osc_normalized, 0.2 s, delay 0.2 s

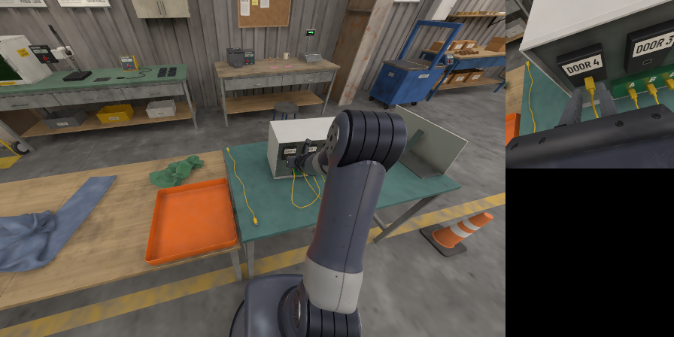R 653 -44 201, 81 10 -58, 13 -99 1, 27. Base. Head 0 45. Camera 23 153 760, 71 0 -70, 0 -100 0

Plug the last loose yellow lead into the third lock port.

[-0.086, 0.022, 0.003, 0.035, 0.083, -0.149, 0.51, 0.000, 0.000, 0.000, 0.000, 0.000]
